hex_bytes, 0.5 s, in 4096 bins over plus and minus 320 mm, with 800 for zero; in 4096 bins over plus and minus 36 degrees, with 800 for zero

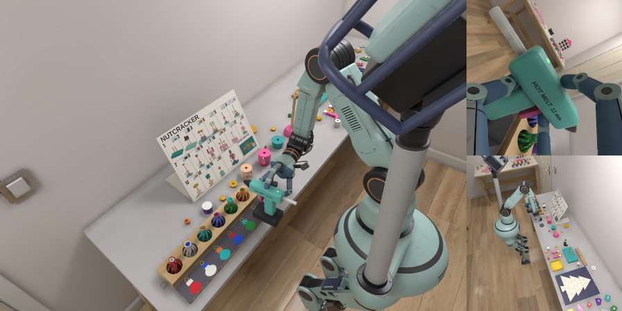R 67 775 618, -55 13 -82, -77 -47 44, 59, tips 0 -40 146, 29 15 146, -35 19 146. Base. Camera 970, -4 70 71, 100 6 0

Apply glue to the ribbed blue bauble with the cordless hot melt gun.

7EE8F28F96378A7D04B178008008008008008008037F87FB800800800
